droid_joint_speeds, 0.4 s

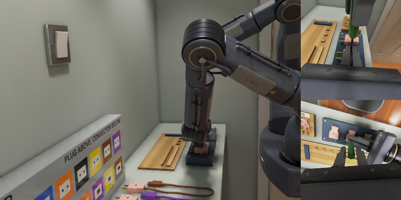R joints -82 58 -80 111 41 65 147, 378 -64 156, 0 0 -100, -32 95 0, 25. L joints 12 55 19 119 77 32 15, 378 -60 67, 1 -92 -40, -100 -1 0, 4. Torso joints 514. Base. Camera 269 1054 417, 25 -95 -18, -97 -25 -5

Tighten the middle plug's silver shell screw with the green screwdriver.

[0.06, -0.32, 0.29, 0.00, -0.37, -0.21, -1.21, 0.78, 0.00, 0.00, 0.00, 0.00, 0.00, 0.00, 0.00, 0.95, 0.001, 0.000, 0.000, 0.000]
